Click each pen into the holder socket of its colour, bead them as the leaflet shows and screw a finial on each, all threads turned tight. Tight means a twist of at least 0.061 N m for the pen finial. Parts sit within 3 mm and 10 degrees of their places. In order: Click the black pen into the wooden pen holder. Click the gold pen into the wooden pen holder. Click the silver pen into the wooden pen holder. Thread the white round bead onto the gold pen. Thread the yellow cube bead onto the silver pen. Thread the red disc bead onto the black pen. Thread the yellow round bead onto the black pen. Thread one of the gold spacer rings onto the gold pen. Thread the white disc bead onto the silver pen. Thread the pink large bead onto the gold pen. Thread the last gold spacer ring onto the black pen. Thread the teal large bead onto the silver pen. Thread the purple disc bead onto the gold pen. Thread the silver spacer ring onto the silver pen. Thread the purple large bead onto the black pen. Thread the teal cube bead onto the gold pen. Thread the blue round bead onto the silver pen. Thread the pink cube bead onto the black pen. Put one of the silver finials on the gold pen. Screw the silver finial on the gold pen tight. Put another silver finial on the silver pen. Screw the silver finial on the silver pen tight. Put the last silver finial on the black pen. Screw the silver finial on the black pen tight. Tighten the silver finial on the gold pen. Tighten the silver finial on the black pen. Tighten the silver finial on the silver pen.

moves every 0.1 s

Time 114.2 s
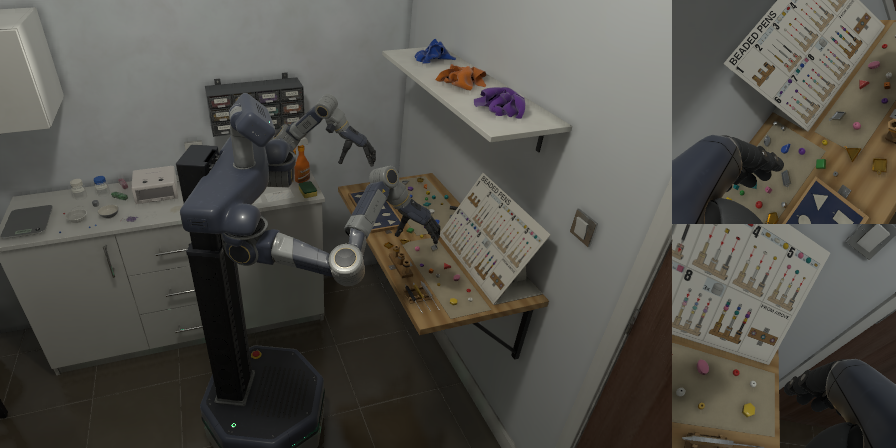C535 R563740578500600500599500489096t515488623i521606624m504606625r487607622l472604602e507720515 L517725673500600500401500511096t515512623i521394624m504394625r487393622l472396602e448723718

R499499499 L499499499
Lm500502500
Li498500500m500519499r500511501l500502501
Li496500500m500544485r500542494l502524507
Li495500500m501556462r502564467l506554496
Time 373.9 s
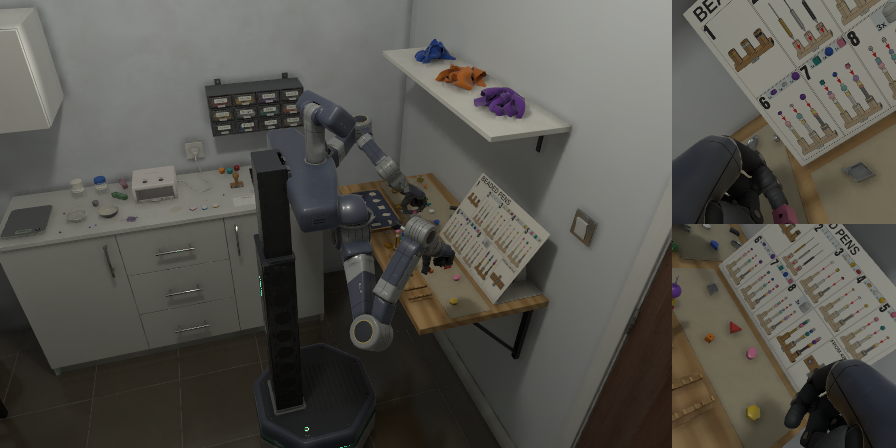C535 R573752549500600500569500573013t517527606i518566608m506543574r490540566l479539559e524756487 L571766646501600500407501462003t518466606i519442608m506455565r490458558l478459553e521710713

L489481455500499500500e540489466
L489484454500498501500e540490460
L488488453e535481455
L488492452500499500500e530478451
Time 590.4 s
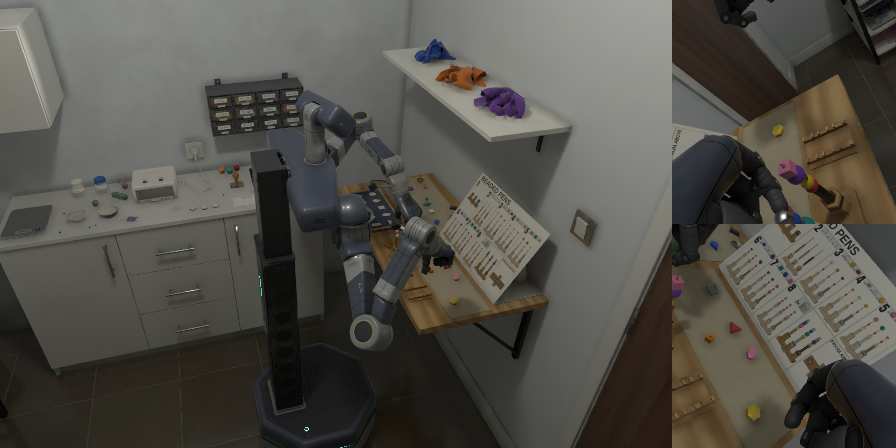C535 R573752549500600500569500573013t517527606i518566608m506543574r490540566l479539559e524756487 L560765615500600500447500585000t520464606i518443608m507455563r489457556l478459551e522706712

Lt499487493i504516489
Lt498494497i501508496
Lt500501500i500499500
Lt500502500i500498500
L499500501t500503500i500496500
Lt500504500i500496500
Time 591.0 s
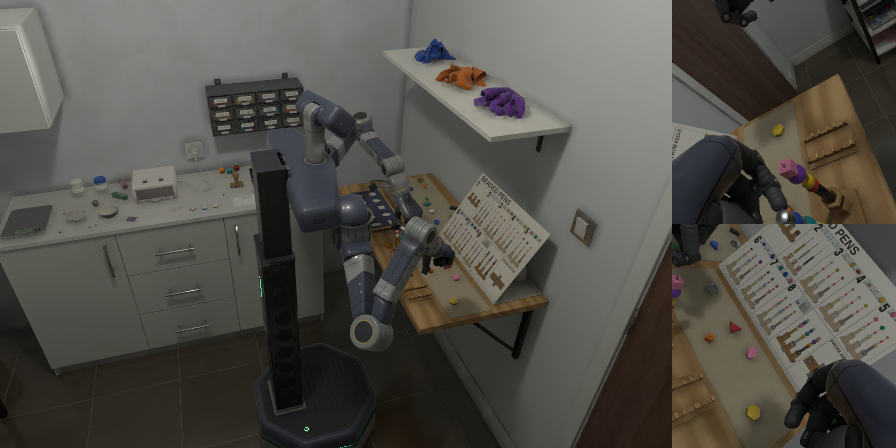C535 R573752549500600500569500573013t517527606i518566608m506543574r490540566l479539559e524756487 L560765616500600500447500585005t521467606i518440608m507455563r489457556l478459551e522706712

Lt499506502i499495500m500501504r500501502l500501501
Lt498502500m500500506r500502506l501502506
Lm500500506r500501504l500501504
Lt497499499i500499499m500500506r501503504l501501503
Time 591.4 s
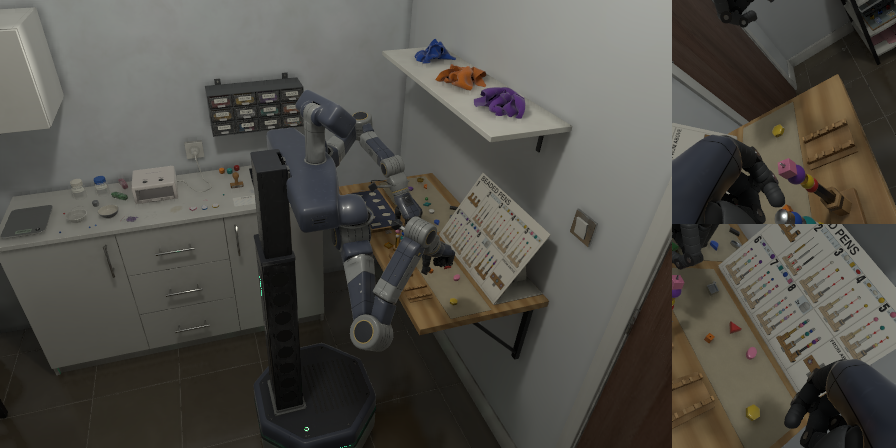C535 R573752549500600500569500573013t517527606i518566608m506543574r490540566l479539559e524756487 L560765615500600500447500585009t519470606i517436608m507456569r490458560l478460555e522706712

Lm500501505r501502504l500500502
hold
Lm499500502r500500502
Lt499501500r500500502l501500502
hold
Lt499500500i500501500m500500501r500499502l501501502
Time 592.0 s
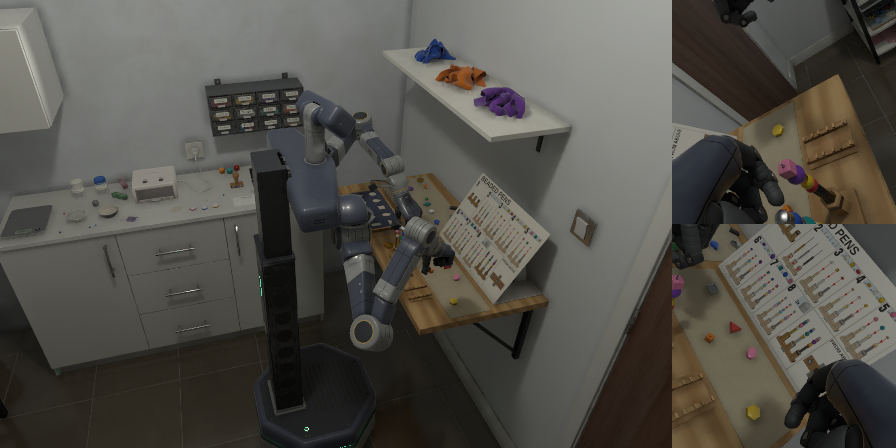C535 R573752549500600500569500573013t517527606i518566608m506543574r490540566l479539559e524756487 L560765615500600500447500585009t518470606i518435608m506456574r491461565l479461558e522706712

L499500501500490500500t499498500i500502500m501500500r500499500
L498500502500475500500t500496499i501504499m500500497r500499498l500500499e504495496
L497500501500466500500t500500501i500501500m500500501r499500500l500500501
L497499501500463500500m500500501
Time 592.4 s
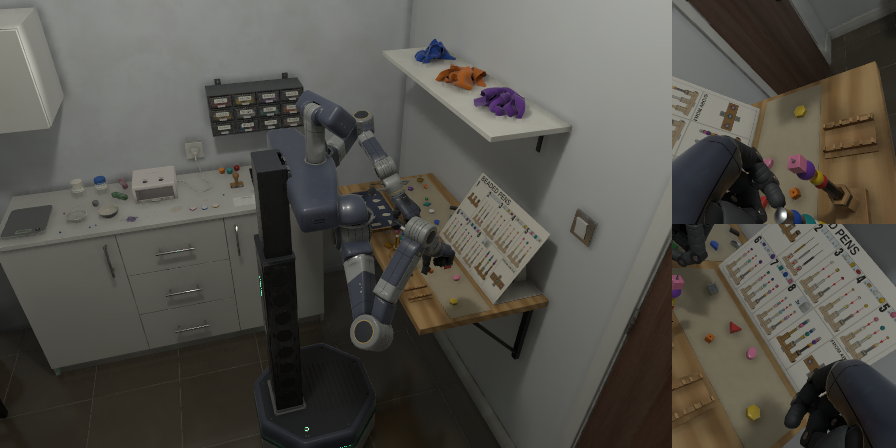C535 R573752549500600500569500573013t517527606i518566608m506543574r490540566l479539559e524756487 L559765616500600500423500564005t518468606i518438607m506457572r490460564l479461558e524703710

L498499500500472500500t500502501m500500502
L499499499500487499500i500499500r500500501
hold
hold
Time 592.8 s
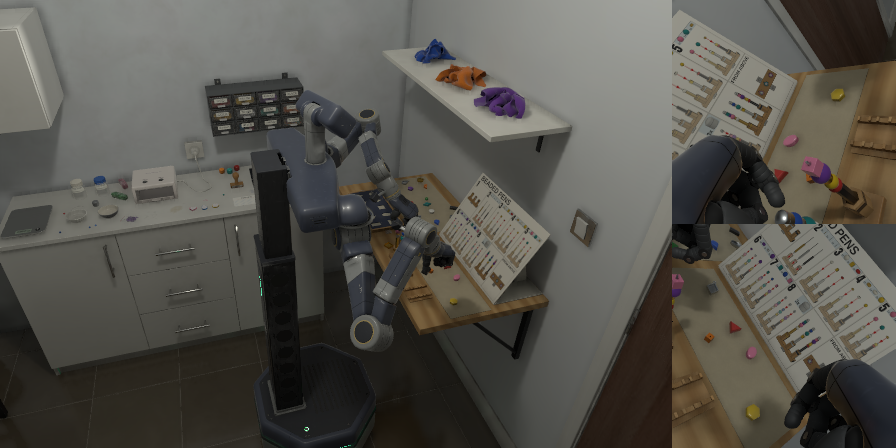C535 R573752549500600500569500573013t517527606i518566608m506543574r490540566l479539559e524756487 L559765616500600500409500542008t518469607i518436608m506457574r490460566l479461560e529700705

L498500501
hold
hold
L498501500
hold
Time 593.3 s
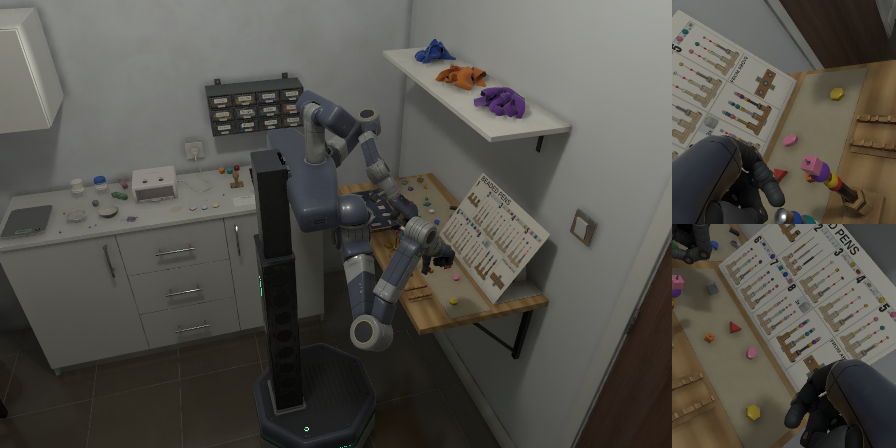C535 R573752549500600500569500573013t517527606i518566608m506543574r490540566l479539559e524756487 L559765616500600501410500543008t518469607i518436608m506457574r490460566l479461560e529700705

hold
hold
L499499501
L500498502
hold
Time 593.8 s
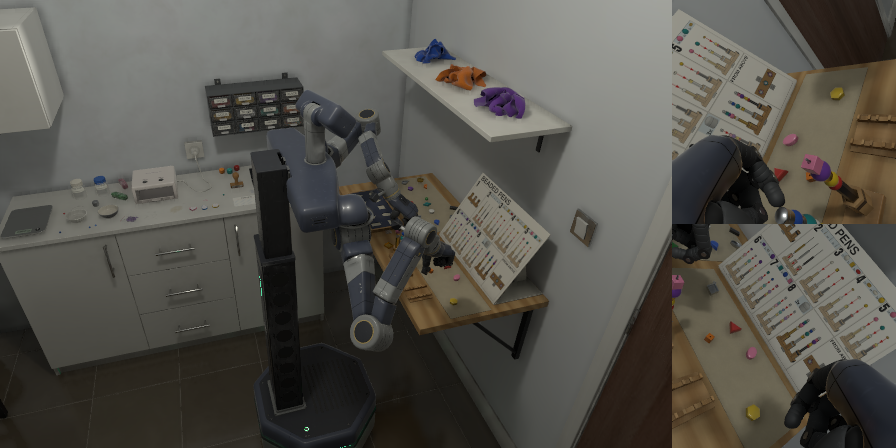C535 R573752549500600500569500573013t517527606i518566608m506543574r490540566l479539559e524756487 L559765616500600501410500543008t518469607i518436608m506457574r490460566l479461560e528701705

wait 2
Lt500495499i500505500
hold
Lt500495500
Lt500498500i501505500
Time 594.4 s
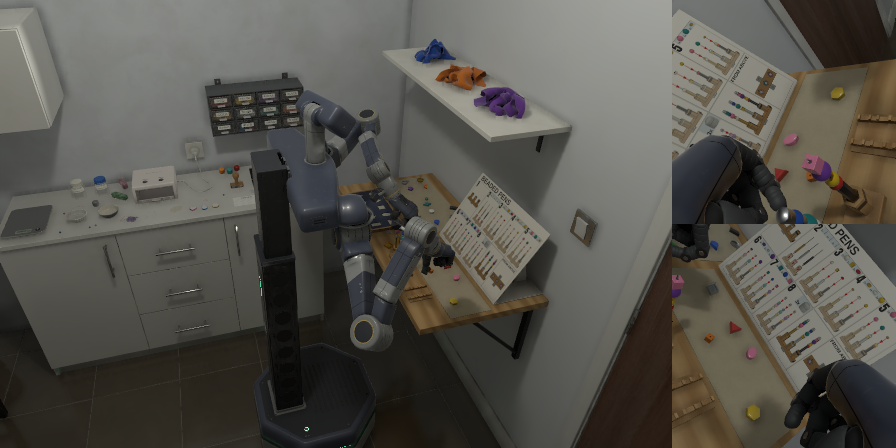C535 R573752549500600500569500573013t517527606i518566608m506543574r490540566l479539559e524756487 L559765616500600500410500543001t518465607i518441608m506457574r490460566l479461560e528700705

Lt500503500i500501500
Lt500501499i500503499m500500499r500500499l500500499
Lt501498497i501504497m500500497r500500497l501500497
hold
Lt500495498i501506497m500500497r500500497
Lt500496499i501505498m500500497r500500497l501500497
Lm500500497
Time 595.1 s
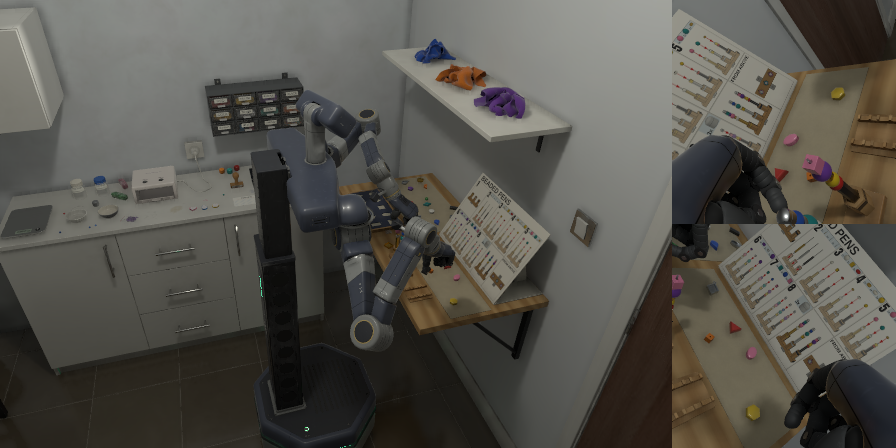C535 R573752549500600500569500573013t517527606i518566608m506543574r490540566l479539559e524756487 L560765616500600500410500543001t518465605i519442607m506456569r490460562l479461556e528700705

Lm500500497r500500497
Lm500500497r500500497l500500498
Lm500500497l500500498
Lm500500497r500499497l500499498
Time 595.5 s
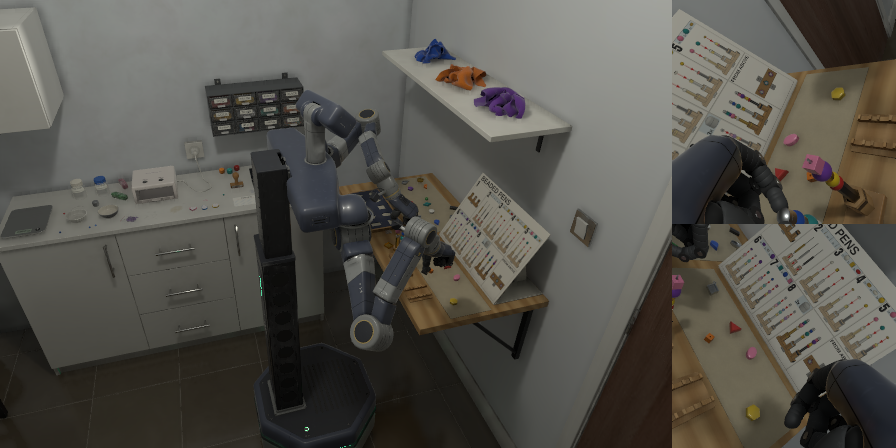C535 R573752549500600500569500573013t517527606i518566608m506543574r490540566l479539559e524756487 L560765616500600500410500543001t518465605i519442608m506456566r490460559l479461553e528700705

hold
Lm500499498l500499499
hold
Lr500499499l500499499
hold
hold
Lm500499499r499499499l500499499
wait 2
Li500502498m500501502r500501501l500501501
Lt500502500i500496500m500501503r501501503l501501502
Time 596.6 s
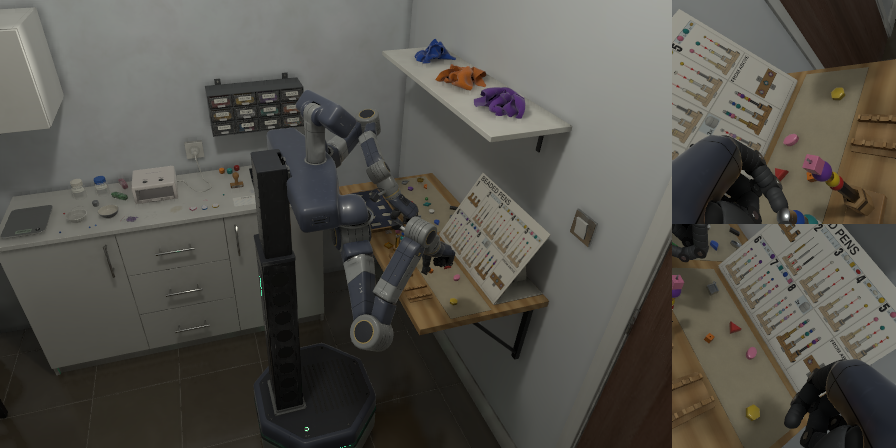C535 R573752549500600500569500573013t517527606i518566608m506543574r490540566l479539559e524756487 L560765616500600500410500543001t518465605i519442608m506455563r490458556l478458551e528700705

Li500495500m500501503l501501503
Lt501503500m500500503r500500503
Lt502502500i499498500l500500502
Lm500500502r500500502
